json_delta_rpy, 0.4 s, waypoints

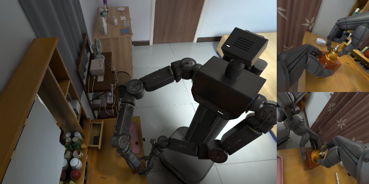R 564 -136 841, 0 -2 -100, -5 100 -2, 12, tips 9 21 104, 13 54 105, 6 37 55, -8 34 51, -18 33 45. L 550 -132 792, 72 -57 -41, -62 -78 -1, 53, tips 16 -9 105, 17 -76 107, 4 -74 105, -10 -74 102, -23 -72 92. Base. Camera 771 92 1805, -47 -46 -75, -70 72 0

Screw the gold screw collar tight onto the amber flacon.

{"right": {"position": {"x": 0.5, "y": 0.0, "z": 0.0}, "rotation": {"roll": 0.4, "pitch": -0.2, "yaw": -13.3}, "grip": 0.01, "thumb": {"thumb_x": 9.3, "thumb_y": 26.0, "thumb_z": -9.0}, "index": {"index_x": 4.9, "index_y": -24.5, "index_z": -10.6}, "middle": {"middle_x": 0.0, "middle_y": 0.0, "middle_z": -1.8}, "ring": {"ring_x": 0.0, "ring_y": 0.0, "ring_z": -1.8}, "little": {"little_x": 0.4, "little_y": 0.0, "little_z": -1.2}}, "left": {"position": {"x": -0.2, "y": 1.0, "z": -1.6}, "rotation": {"roll": 0.1, "pitch": 0.0, "yaw": 0.2}, "grip": 0.47, "thumb": {"thumb_x": -3.5, "thumb_y": -26.1, "thumb_z": -5.0}, "index": {"index_x": -0.1, "index_y": 6.9, "index_z": 0.7}, "middle": {"middle_x": -0.1, "middle_y": 12.3, "middle_z": -0.8}, "ring": {"ring_x": 0.1, "ring_y": 2.3, "ring_z": 0.1}, "little": {"little_x": -1.1, "little_y": -1.0, "little_z": -0.3}}, "base": {"forward": 0.1, "left": 0.0, "turn_left": 0.0}}
